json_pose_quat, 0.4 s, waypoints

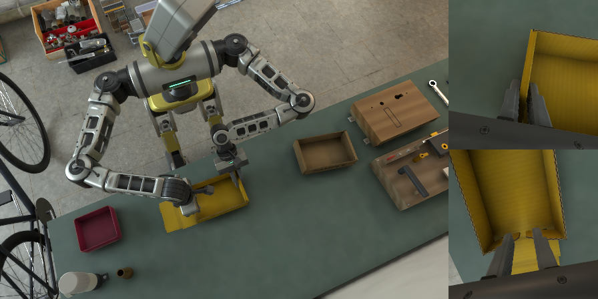R 472 -82 71, 0 16 -99, 100 2 0, 28. L 448 92 34, 64 10 -76, 0 -99 -12, 12. Base. Camera 740 -30 1081, -38 10 -92, 33 94 -4
{"right": {"position": [0.472, -0.082, 0.071], "rotation": [0.058, -0.699, -0.711, -0.058], "gripper": 0.028}, "left": {"position": [0.448, 0.092, 0.034], "rotation": [0.059, -0.938, 0.019, -0.340], "gripper": 0.012}, "base": [0.000, 0.000, 0.000]}

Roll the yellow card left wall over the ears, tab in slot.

{"right": {"position": [0.494, -0.011, 0.088], "rotation": [0.155, -0.655, -0.727, -0.139], "gripper": 0.000}, "left": {"position": [0.448, 0.092, 0.033], "rotation": [0.066, -0.938, 0.021, -0.340], "gripper": 0.008}}
